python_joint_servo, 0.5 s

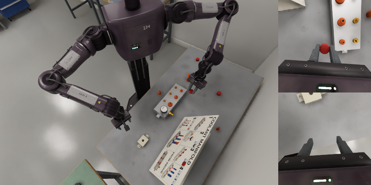R joints 84 56 -110 110 -67 -11 122, 405 -247 972, 0 0 -100, 34 -94 0, 68. L joints 29 81 -60 123 -53 -14 50, 334 263 962, 10 -26 -96, -94 -34 -1, 27. Torso joints 892. Base. Camera 749 -150 1848, -52 6 -85, 31 94 -12
right.servo_j([1.475, 0.982, -1.928, 1.914, -1.169, -0.199, 2.122])
right.gripper.move(0.068)
left.servo_j([0.503, 1.415, -1.055, 2.140, -0.928, -0.238, 0.869])
left.gripper.move(0.027)
torso.move(0.892)
base.move(0.000, 0.000, 0.000)

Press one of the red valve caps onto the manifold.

right.servo_j([1.476, 0.983, -1.928, 1.916, -1.170, -0.199, 2.123])
left.servo_j([0.647, 1.105, -1.147, 2.250, -1.255, -0.359, 0.673])
left.gripper.move(0.014)
